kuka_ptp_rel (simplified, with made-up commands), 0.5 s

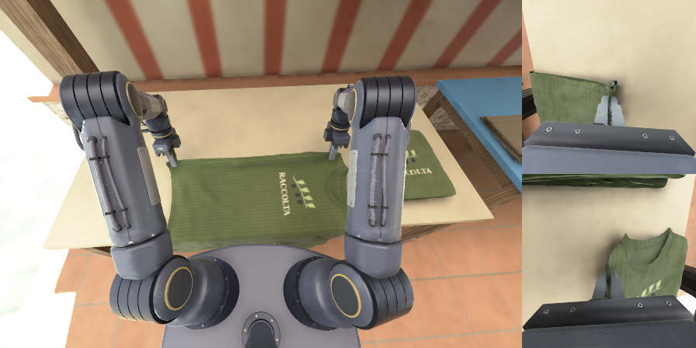R joints -12 57 -34 72 6 68 -105, 525 -270 75, -26 -2 -96, -96 -6 26, 6. L joints -3 50 -30 79 0 64 -102, 486 334 76, -27 -2 -96, 96 6 -27, 4. Torso joints 534. Base. Camera 42 1 732, 52 0 -86, 1 -100 0

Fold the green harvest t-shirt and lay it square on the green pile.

R: PTP_REL {A1 2.36, A2 5.10, A3 0.97, A4 -9.50, A5 0.24, A6 5.55, A7 1.01}
R: GRIP(7.1)
L: PTP_REL {A1 1.63, A2 5.02, A3 0.38, A4 -8.41, A5 1.25, A6 4.85, A7 -0.13}
L: GRIP(5.5)
SET_torso({t1 -0.8})
